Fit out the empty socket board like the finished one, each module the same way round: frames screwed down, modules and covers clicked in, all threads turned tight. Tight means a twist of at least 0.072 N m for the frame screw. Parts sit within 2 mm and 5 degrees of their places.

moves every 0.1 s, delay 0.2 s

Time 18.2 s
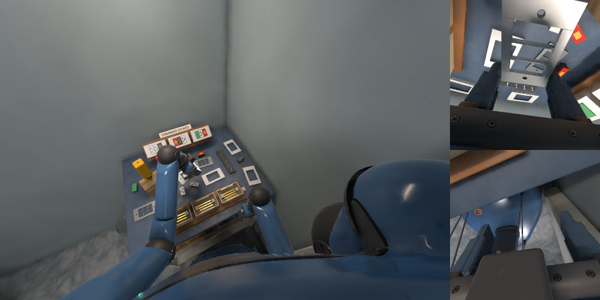C551 R530690302500600500596500528094e558649229 L464662345522593531436490576063e446648258

L521522455493510501500
L518521455494510502500
L515518457494509502500
L511513466495507501500
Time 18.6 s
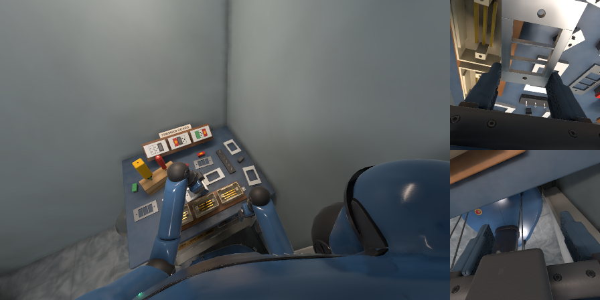C551 R530690302500600500596500528094e558649229 L473671328524595520447495585063e447651248

L507508477497505500500
L503504487498503500500
L501502495
hold
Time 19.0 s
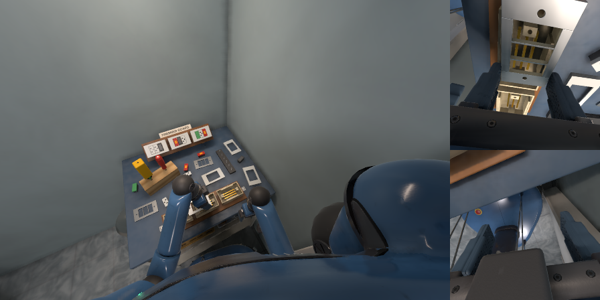C551 R530690302500600500596500528094e558649229 L477676314524596512456499590063e446653237

hold
hold
L507499503501501498500
L514500506502501496500
L515500507503501495500
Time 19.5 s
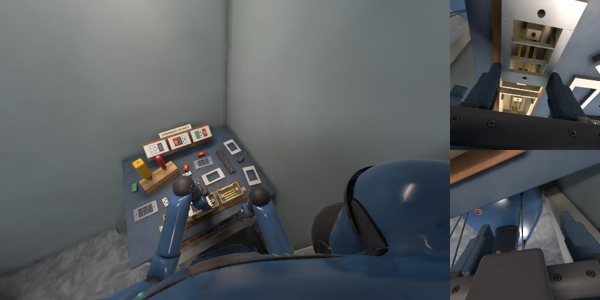C551 R530690302500600500596500528094e558649229 L477677314524596512456500590063e446653237

L512499506503501495500
L507499504
L503500501
hold
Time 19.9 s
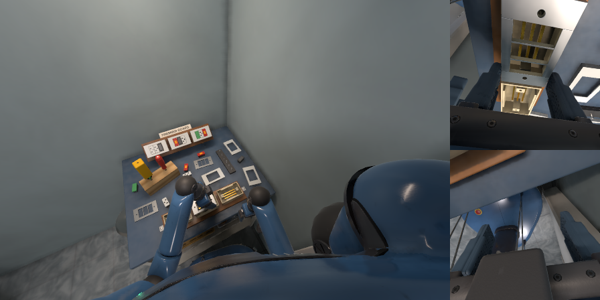C551 R530690302500600500596500528094e558649229 L483677317531594515458499591063e446653237

hold
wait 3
L499499500
hold
hold
